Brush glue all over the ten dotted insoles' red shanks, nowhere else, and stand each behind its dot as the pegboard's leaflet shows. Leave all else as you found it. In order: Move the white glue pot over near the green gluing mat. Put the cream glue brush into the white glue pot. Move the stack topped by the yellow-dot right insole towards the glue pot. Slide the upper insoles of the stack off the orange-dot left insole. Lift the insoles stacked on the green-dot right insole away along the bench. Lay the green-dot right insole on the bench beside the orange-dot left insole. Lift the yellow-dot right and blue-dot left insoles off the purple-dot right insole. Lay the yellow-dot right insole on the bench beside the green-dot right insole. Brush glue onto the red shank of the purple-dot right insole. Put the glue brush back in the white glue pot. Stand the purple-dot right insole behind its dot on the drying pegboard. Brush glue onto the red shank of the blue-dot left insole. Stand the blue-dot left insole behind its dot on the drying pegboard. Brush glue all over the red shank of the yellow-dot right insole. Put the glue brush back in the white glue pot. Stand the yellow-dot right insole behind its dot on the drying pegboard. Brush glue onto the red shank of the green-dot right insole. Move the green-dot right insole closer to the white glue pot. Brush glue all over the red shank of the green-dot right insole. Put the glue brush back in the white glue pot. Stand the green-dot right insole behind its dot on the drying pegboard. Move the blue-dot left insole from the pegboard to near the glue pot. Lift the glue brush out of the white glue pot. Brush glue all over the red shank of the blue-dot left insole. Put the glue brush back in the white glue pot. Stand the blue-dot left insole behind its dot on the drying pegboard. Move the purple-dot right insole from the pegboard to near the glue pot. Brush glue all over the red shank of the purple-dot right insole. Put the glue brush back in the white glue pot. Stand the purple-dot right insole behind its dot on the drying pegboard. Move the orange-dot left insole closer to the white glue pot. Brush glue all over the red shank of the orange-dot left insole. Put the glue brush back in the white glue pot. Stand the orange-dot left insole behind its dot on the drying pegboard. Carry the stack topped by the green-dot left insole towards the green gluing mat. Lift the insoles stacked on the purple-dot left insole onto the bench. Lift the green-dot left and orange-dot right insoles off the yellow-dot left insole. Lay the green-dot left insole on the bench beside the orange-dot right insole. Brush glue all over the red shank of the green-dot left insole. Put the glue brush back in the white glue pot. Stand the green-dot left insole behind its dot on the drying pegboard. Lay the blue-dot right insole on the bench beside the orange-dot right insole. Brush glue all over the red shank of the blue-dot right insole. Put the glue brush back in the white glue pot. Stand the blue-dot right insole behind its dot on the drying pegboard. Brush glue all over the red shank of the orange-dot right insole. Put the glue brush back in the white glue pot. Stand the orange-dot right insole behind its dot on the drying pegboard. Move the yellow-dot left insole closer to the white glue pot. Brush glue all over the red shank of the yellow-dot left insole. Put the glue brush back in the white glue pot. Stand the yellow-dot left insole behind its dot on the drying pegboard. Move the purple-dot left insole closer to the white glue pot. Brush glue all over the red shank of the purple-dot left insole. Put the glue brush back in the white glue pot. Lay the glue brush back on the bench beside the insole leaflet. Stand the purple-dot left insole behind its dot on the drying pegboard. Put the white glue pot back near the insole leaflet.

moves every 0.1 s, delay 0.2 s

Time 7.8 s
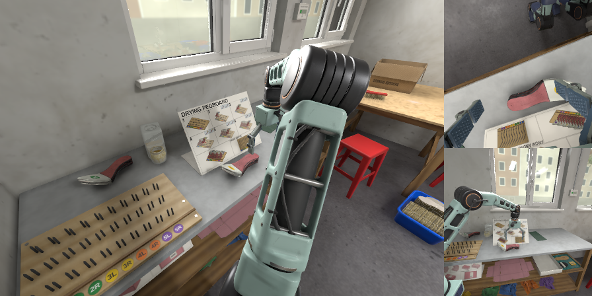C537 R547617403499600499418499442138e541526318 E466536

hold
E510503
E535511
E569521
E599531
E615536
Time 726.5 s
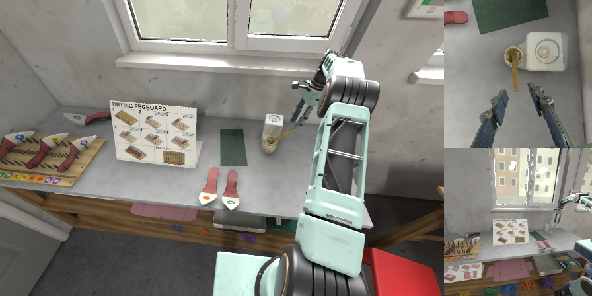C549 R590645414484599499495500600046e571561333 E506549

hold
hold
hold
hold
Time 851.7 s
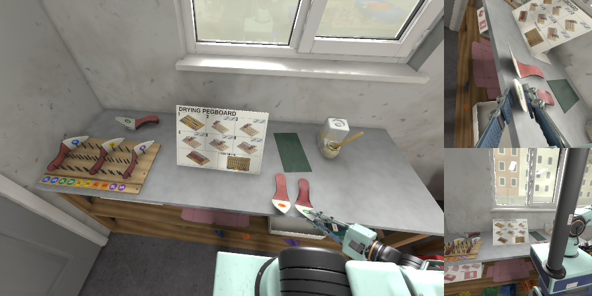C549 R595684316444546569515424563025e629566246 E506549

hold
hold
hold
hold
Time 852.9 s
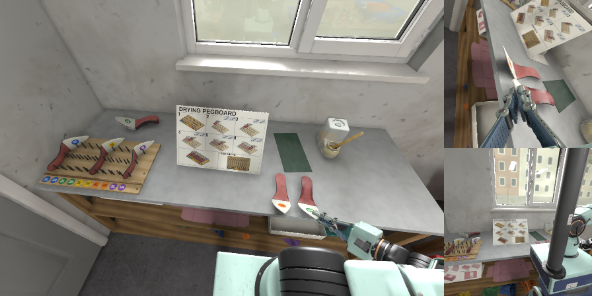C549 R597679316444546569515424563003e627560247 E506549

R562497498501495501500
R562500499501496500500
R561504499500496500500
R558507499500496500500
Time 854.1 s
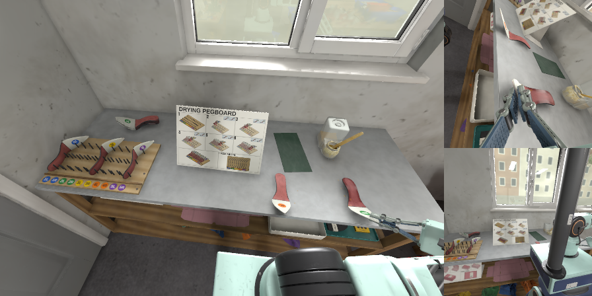C549 R653681316433546559505424565003e633593260 E506549

hold
hold
hold
hold
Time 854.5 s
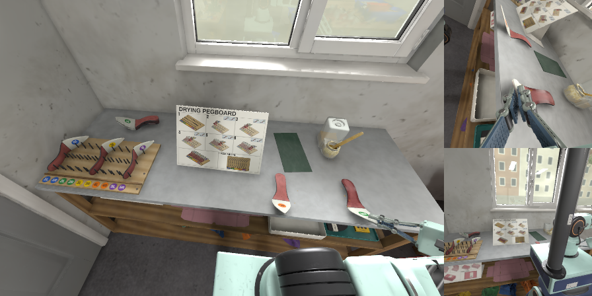C549 R653683316434546559505424565003e633595260 E506549

hold
R500500500500500500518
hold
hold
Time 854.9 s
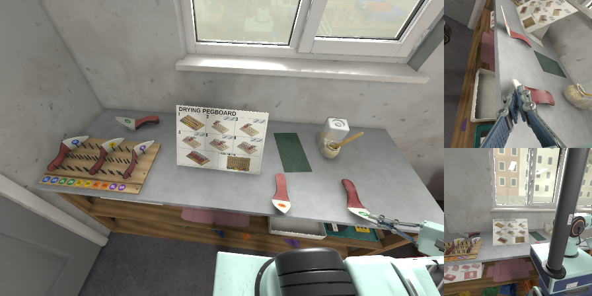C549 R653683316434546559505424565003e633595260 E506549

hold
R501499499
R506496494
R512491489500500500522
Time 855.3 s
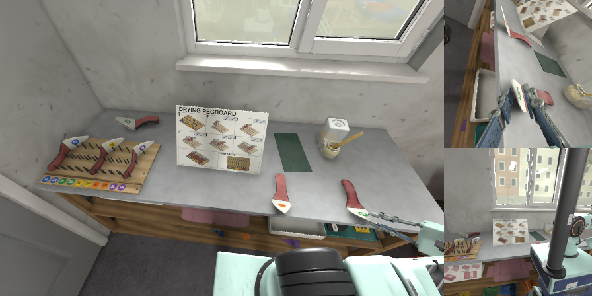C549 R653683316434546559505424565024e633595260 E506549

R520481487
R523471491499500499500
R510464511495500497500
R493461533491501495500
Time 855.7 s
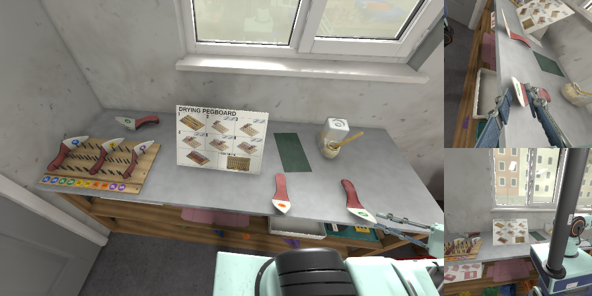C549 R659678312434546559505424565037e633597259 E506549

R479465547489501494500
R473471548488501494500
R469474549488501493500
R468475548488501493500
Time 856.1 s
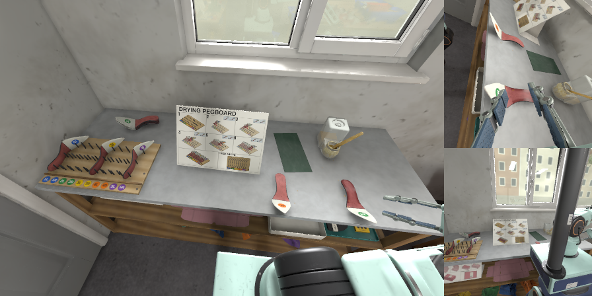C549 R658663323438557554501432573046e631574266 E506549

R467477548489501493500
R466479549489501493500
R464480549489501493500
R464481549489502493500
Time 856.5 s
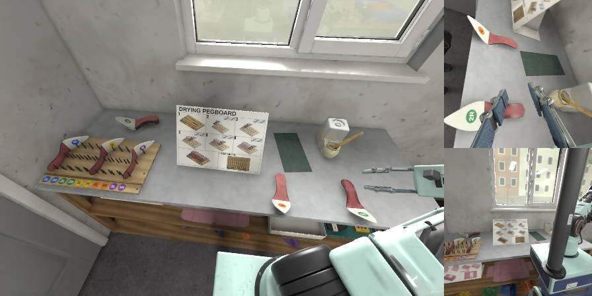C549 R643652344446572543496446584046e618550280 E506549

R463483548489502493500
R463485548489502493500
R461486548490502493500
R460487549490502492500
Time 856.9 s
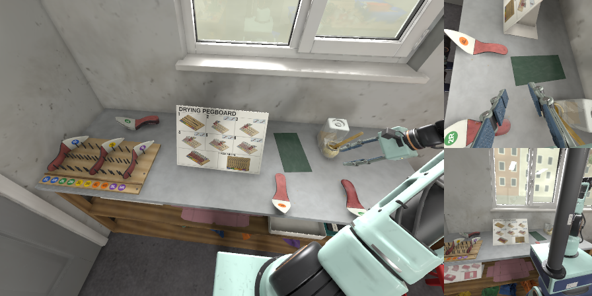C549 R627644365455584531493462592046e601538295 E506549

R460488548490502492500
R460490547490503492500
R458492547490503492500
R458494546491503492500
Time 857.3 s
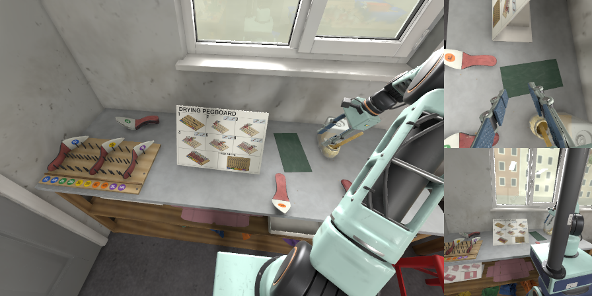C549 R609638386467593518492478597046e585536309 E506549

R457496545492503493500
R460498540492502493500
R470500529495501495500
R481501518497501497500
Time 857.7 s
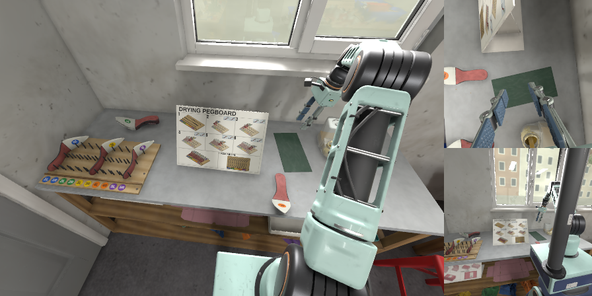C549 R590636406478598505494494600046e571545324 E506549

R492500508
hold
hold
hold
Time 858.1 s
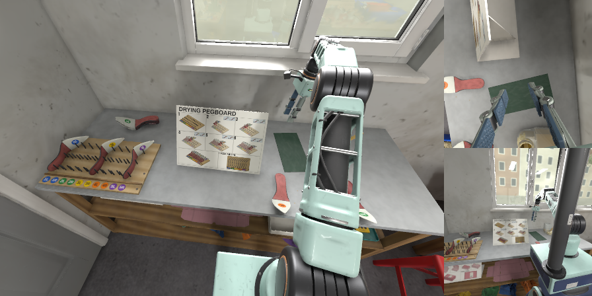C549 R580636415484599499495501600046e564555333 E506549

hold
B500498500
B500495500
B500491500
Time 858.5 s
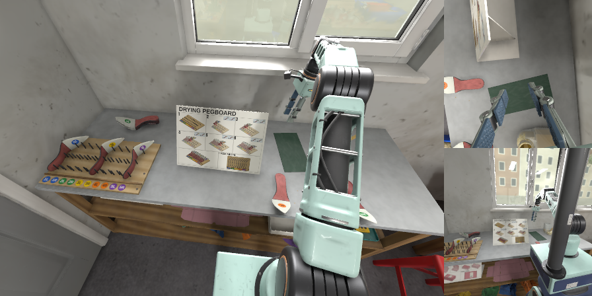C549 R580636415484599499495500600046e564555332 E506549

B500487500
B500484500
B500481500
B500478500
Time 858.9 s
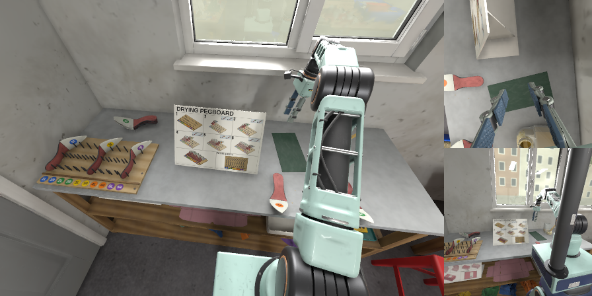C549 R580636415484599499495500600046e565555332 E506549

B500475500
B501473500
B501470500
B500468500
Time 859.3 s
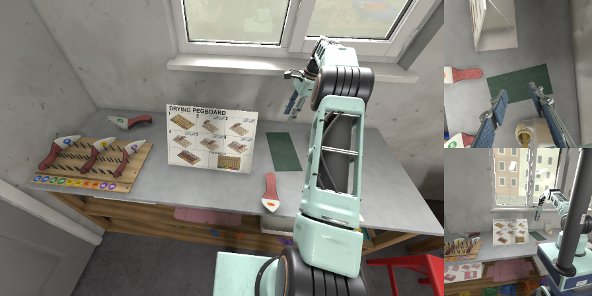C549 R580636415484599499495500600046e565555332 E506549

B500466500
B500465500
B500464500
B500463500
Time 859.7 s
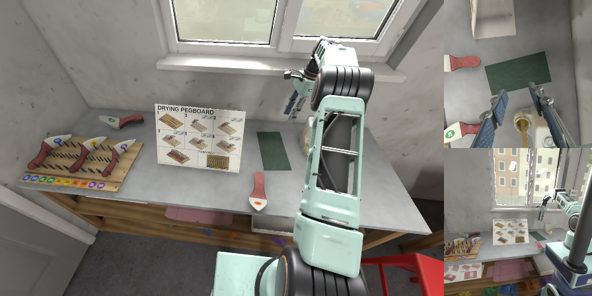C549 R580636415484599499495500600046e564555333 E506549

B501462500
B501462500
B500462500
R500500500 B500462500
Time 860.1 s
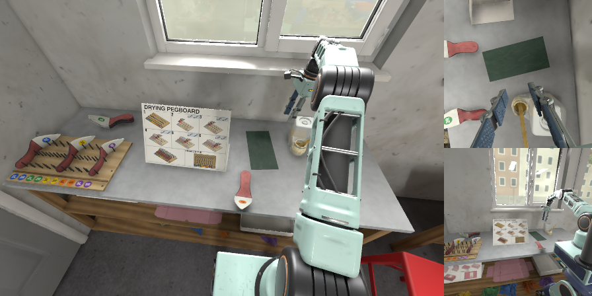C549 R580636415484599499495500600046e564555333 E506549

B500463500
B500464501
B500466501
B501468500
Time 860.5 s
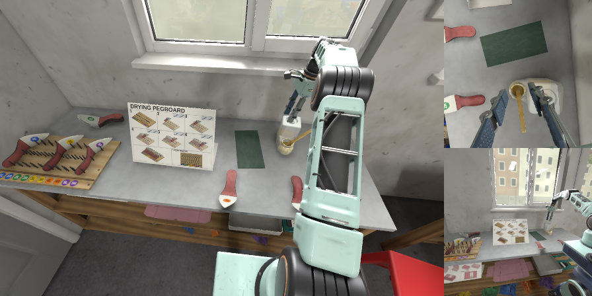C549 R580636415484599499495500600046e564555332 E506549

B501470499
B500472500
B500475500
B500478500
